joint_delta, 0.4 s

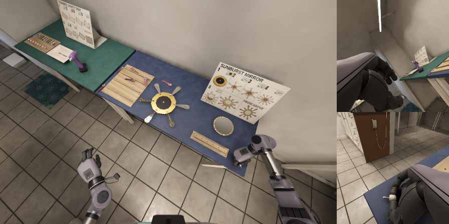R joints -11 43 92 74 -107 -80, 202 -454 -10, -48 -16 -86, -9 99 -13, 0, tips 14 35 107, 22 56 109, 5 44 65, -12 41 58, -27 38 53. L joints -55 24 117 -96 -52 125, 261 400 143, 63 44 -64, -53 -37 -77, 34, tips 15 -22 125, 23 -72 125, 5 -72 125, -11 -40 66, -27 -38 59. Torso joints 634. Base. Head 0 66. Camera 220 0 786, 41 0 -91, 0 -100 0

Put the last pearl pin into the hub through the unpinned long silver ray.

R482536538544508530501t504514494i499486491m500501498r500500499l500501499 L500500500500500500501t500501500i500500500r500500500l500500499 B500500500
